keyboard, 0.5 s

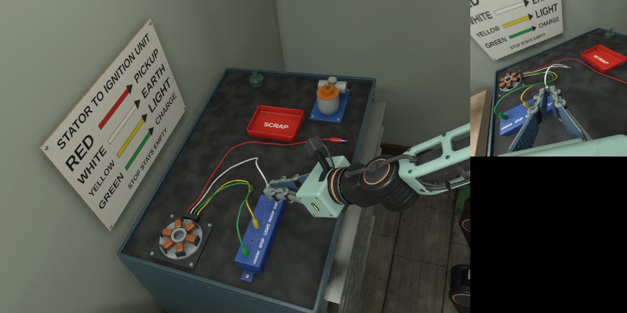R -55 686 509, -66 58 48, 59 -1 81, 9. Camera 1742, -15 74 66, 98 20 0

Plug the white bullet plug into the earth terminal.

> a12 f12 w2 i2 j3 x9
